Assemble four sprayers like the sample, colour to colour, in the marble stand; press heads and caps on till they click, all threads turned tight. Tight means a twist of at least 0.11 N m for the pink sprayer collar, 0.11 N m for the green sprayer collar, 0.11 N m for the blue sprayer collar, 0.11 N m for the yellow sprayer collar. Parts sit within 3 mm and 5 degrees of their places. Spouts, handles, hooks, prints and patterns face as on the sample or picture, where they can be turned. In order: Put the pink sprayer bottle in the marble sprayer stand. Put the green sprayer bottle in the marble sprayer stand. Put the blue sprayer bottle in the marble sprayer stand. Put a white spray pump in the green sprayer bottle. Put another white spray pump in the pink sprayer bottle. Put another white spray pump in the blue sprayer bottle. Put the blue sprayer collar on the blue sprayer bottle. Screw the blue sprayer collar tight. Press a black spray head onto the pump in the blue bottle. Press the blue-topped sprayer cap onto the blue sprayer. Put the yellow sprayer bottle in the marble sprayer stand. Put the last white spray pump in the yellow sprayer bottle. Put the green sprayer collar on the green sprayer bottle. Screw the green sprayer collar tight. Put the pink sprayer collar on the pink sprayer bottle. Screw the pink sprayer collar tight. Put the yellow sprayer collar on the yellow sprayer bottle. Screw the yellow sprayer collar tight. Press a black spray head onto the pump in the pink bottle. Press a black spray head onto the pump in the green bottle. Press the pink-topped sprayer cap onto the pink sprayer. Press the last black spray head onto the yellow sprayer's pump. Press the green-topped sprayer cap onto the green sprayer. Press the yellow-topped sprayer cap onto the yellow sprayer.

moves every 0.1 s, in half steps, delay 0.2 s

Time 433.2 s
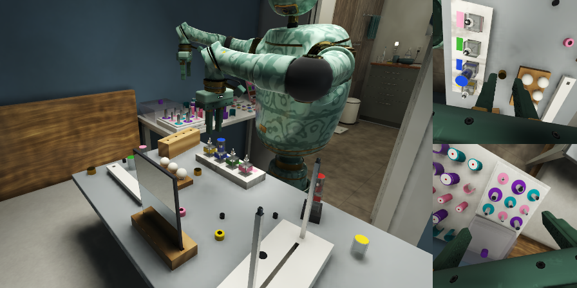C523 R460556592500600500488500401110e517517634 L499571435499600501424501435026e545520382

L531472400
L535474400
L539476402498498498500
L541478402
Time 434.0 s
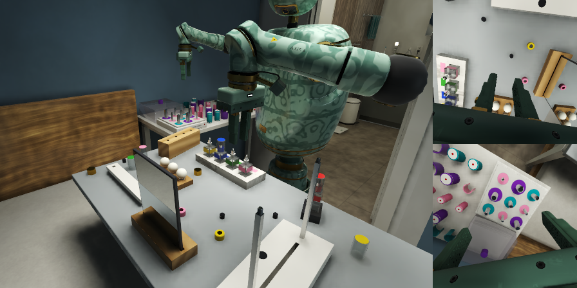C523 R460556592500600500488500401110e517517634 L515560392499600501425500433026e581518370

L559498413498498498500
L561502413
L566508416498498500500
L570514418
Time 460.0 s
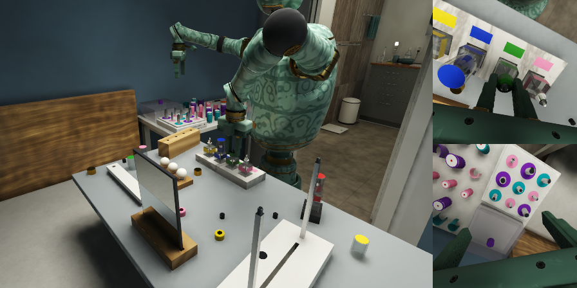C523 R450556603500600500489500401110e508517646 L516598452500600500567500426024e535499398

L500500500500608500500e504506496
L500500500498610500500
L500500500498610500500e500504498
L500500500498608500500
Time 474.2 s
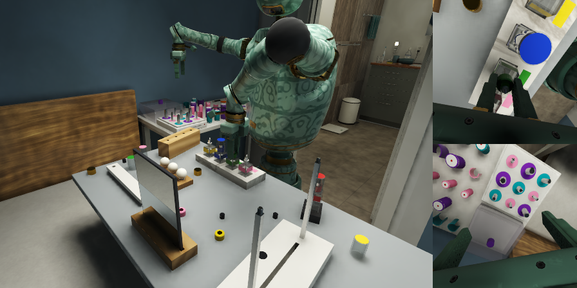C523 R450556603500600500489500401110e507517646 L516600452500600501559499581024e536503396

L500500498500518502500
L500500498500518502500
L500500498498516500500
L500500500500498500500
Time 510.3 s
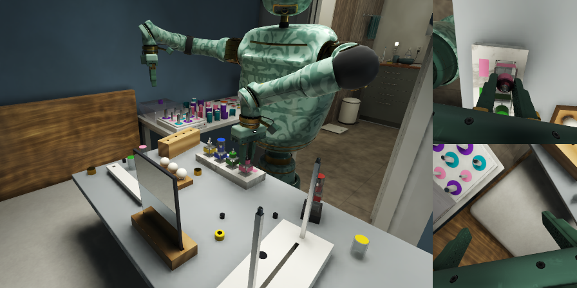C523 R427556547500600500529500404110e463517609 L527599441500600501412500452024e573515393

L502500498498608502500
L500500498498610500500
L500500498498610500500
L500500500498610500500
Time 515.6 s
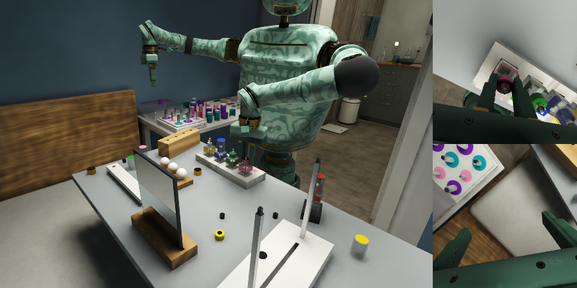C523 R427556547500600500529500404110e463517609 L526600441500600500418500557024e574520392

L502500500500606498500
L502500500498596498500
L502500500498580500500
L502500500500558500500
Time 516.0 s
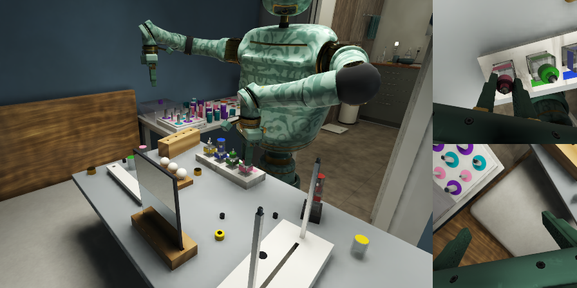C523 R427556547500600500529500404110e463517609 L526600441500600500492500600024e576524392

L502500500500538500500
L502500500500526500500
L502500500498518500500
L502500500498516498500
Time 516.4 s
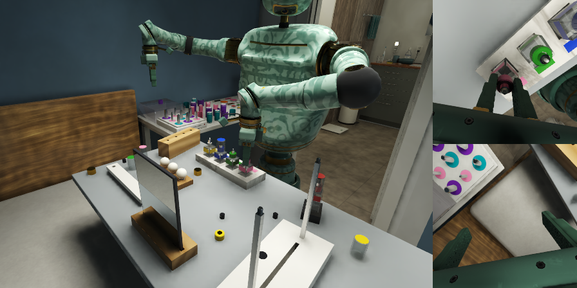C523 R427556547500600500529500404110e463517609 L526600441500600501526499596024e577526392

L502500498500518498500
L502500498500516500500
L502500498498516500500
L502500498498512500500
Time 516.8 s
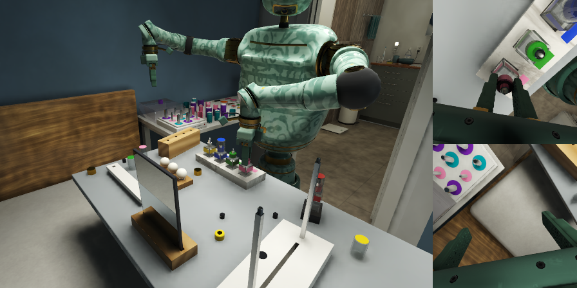C523 R427556547500600500529500404110e463517609 L526600441500600501538499592024e577526392

L502500498498508498500
L500500500500500500500
hold
hold
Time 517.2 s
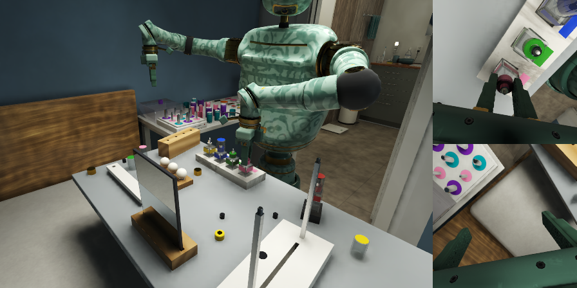C523 R427556547500600500529500404110e463517609 L526600441500600501543499590024e577526392

hold
hold
L502500500500498500512
hold
hold
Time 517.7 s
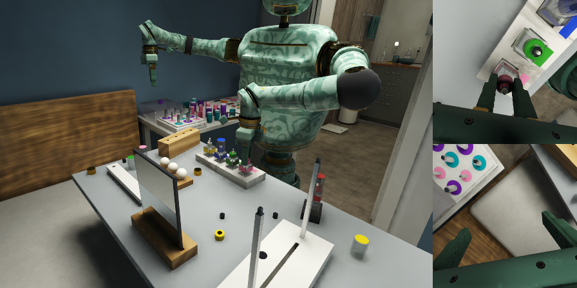C523 R427556547500600500529500404110e463517609 L526600441500600501542499591036e577526392

hold
L500494500
L500474500
L500454500
L500446498500494500500
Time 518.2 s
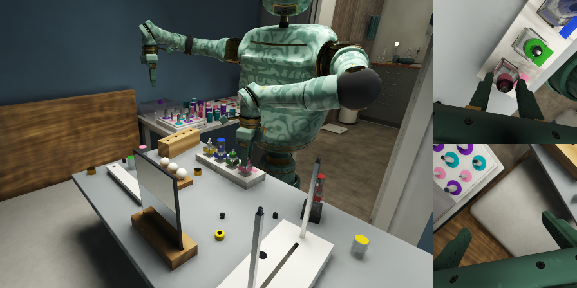C523 R427556547500600500529500404110e463517609 L526599441500600501542499591036e577526392

L498450492500484500500
L490468466500466500500
L481484439500450500500
L476496417500440500500
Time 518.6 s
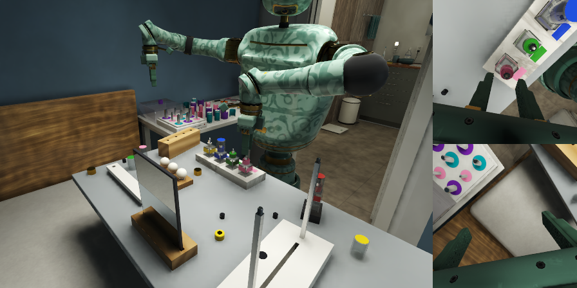C523 R427556547500600500529500404110e463517609 L526588439499600501533500594036e578518391

L471504407500438500500
L469512404500438500500
L469516404500440500500
L471520403498442500500
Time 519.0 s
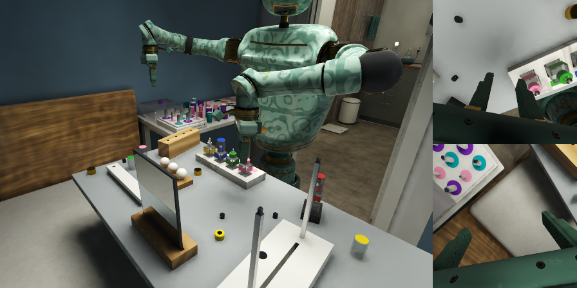C523 R427556547500600500529500404110e463517609 L520588420500600501488499599036e583516390

L471522403498444500500
L471524405498444500500
L469528406498442500500e474512507
L469532408498442502500e466514510
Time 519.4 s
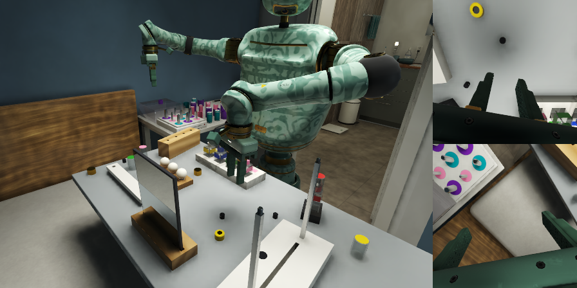C523 R427556547500600500529500404110e463517609 L514593399500600501446499584036e583519390

L471536411498440502500
L476538427498442500500
L481540445498450500500
L488532471498470502500
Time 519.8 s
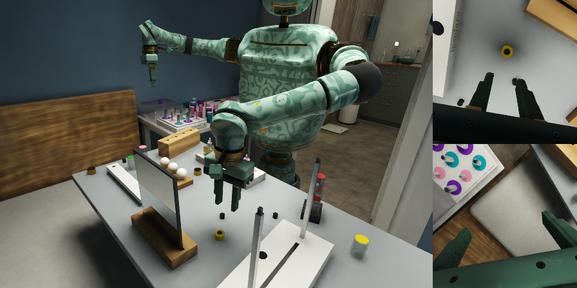C523 R427556547500600500529500404110e463517609 L507600379500600501414500552036e576523392

L496520492498488502500
L500510502
hold
hold
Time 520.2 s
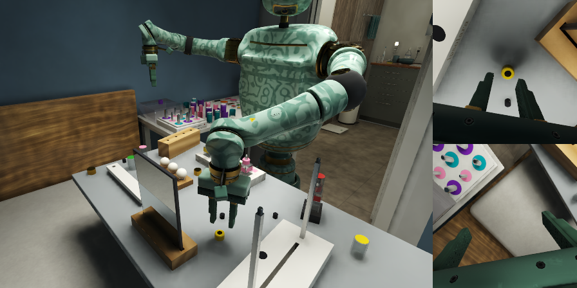C523 R427556547500600500529500404110e463517609 L505606373500600500406500534036e571528394

L500500500
L500502500500500500508
L496520502
L492538504
L494544504
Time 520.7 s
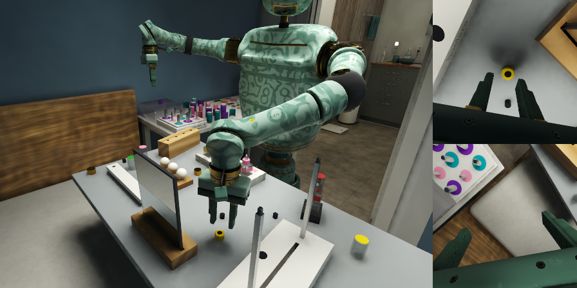C523 R427556547500600500529500404110e463517609 L505607373500600500406500534044e570529395

L496538502
L500526500
L502514502
hold
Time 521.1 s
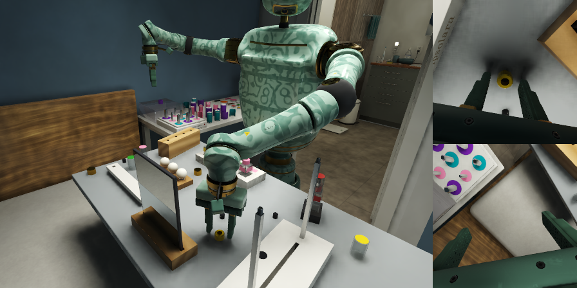C523 R427556547500600500529500404110e463517609 L504616374500600500406500534044e567534397

L500500500
hold
hold
L502500500500500500460
L502500500500500500460
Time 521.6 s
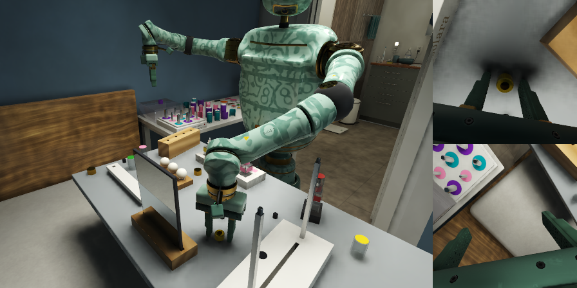C523 R427556547500600500529500404110e463517609 L504618374500600500406500534044e567535397

L500498500500500500465
hold
L500496502
L502478502500498500500
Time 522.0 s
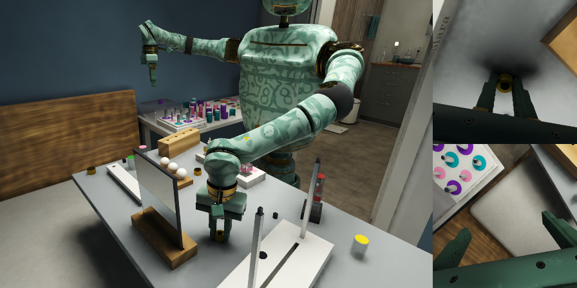C523 R427556547500600500529500404110e463517609 L504618374500600500406500534024e567535397

L502460504500492500500e507468490
L499454522500474500500
L496456544500454500500
L494458570500442500500
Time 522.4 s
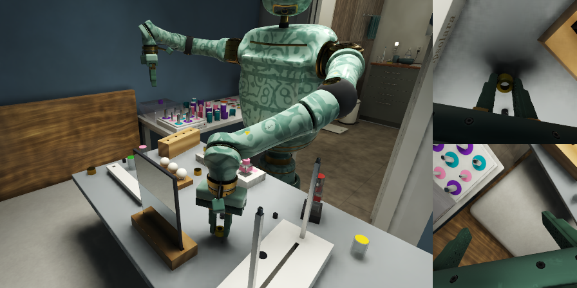C523 R427556547500600500529500404110e463517609 L504613374500600500405500532024e568532396

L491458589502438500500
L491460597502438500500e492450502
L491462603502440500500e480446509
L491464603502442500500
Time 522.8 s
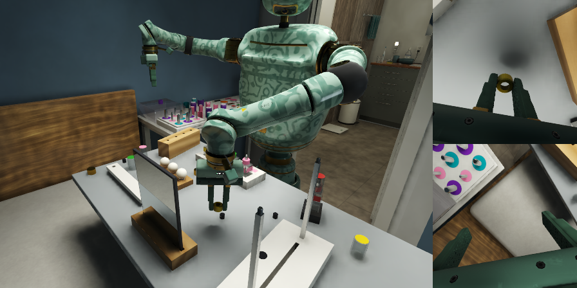C523 R427556547500600500529500404110e463517609 L502604388499600499400499491024e570522394

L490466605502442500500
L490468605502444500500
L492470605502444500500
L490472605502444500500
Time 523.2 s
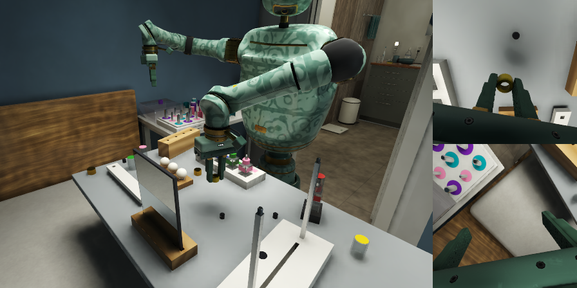C523 R427556547500600500529500404110e463517609 L500595413499600499417499444025e563509399

L490474607502444500500e447450551
L490476607502442500500
L492476605502442500500
L492478605502440500500
